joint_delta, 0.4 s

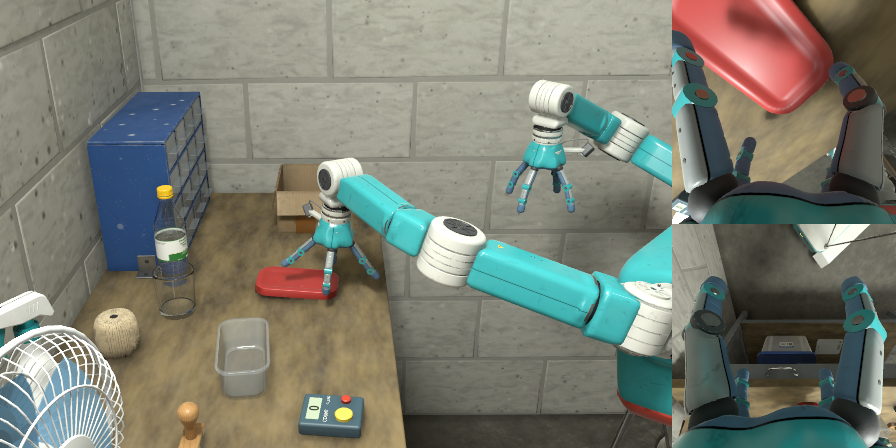R joints 117 25 -52 79 105 -115 -4, 418 8 160, 0 0 -100, 0 100 0, 126, tips 0 -73 123, 72 0 123, 0 72 123, -72 0 123. L joints 107 59 -86 48 -79 93 -40, 644 413 51, 10 5 -99, 63 -78 2, 107, tips 0 62 125, 93 0 111, 0 -58 126, -94 0 111. Torso joints 218. Camera -250 1271 744, 65 -63 -43, -70 -71 -1

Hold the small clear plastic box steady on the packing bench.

L505422494369486497487511t500504498i501500498m500492498r497500498
